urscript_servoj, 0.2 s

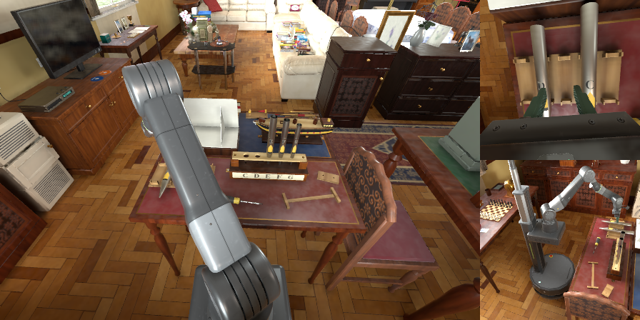R joints -32 59 67 -1 44 35, 647 285 123, 16 8 -98, -3 -100 -9, 48. Torso joints 509. Base. Head 0 43. Camera -85 2 796, 73 0 -68, 0 -100 0
servoj([-0.5572, 1.0306, 1.1648, -0.0193, 0.7626, 0.6045])
rq_move(144)
set_torso([0.509])
set_base([0.000, 0.000, 0.0000])
set_head([0.0002, 0.7513])

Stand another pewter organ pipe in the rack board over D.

servoj([-0.6056, 1.1348, 0.9581, -0.0120, 0.9953, 0.6636])
set_base([0.000, 0.000, -0.0001])
